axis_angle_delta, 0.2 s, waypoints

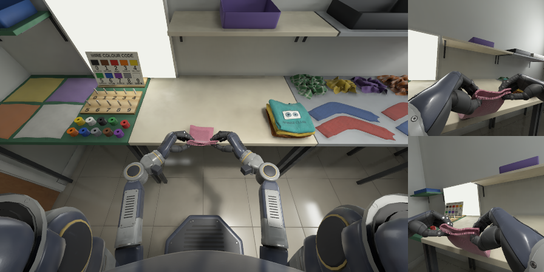R 443 -40 881, 32 82 -48, 84 0 55, 2, tips 14 37 124, 20 55 125, 4 54 125, -12 48 122, -28 50 110. L 442 57 880, 31 -82 -48, -84 0 -55, 2, tips 15 -39 124, 22 -55 125, 4 -56 125, -12 -51 122, -27 -53 109. Base. Head 0 55. Camera 103 0 1407, 57 0 -82, 0 -100 0

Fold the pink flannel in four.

right position: 0.7 0.1 0.1; rotation: 0.00 1.00 0.00 6.9; gripper: 0.0; thumb: 0.3 2.1 -0.8; index: -0.1 -1.1 -0.5; middle: 0.0 -0.7 -0.3; ring: 0.0 0.0 -0.1; little: 0.0 0.0 0.0
left position: 0.8 0.1 0.1; rotation: 0.00 1.00 0.00 6.9; gripper: 0.0; thumb: 0.3 -1.9 -0.8; index: -0.1 1.0 -0.4; middle: 0.0 0.6 -0.2; ring: 0.0 0.0 0.0; little: 0.0 0.0 0.0
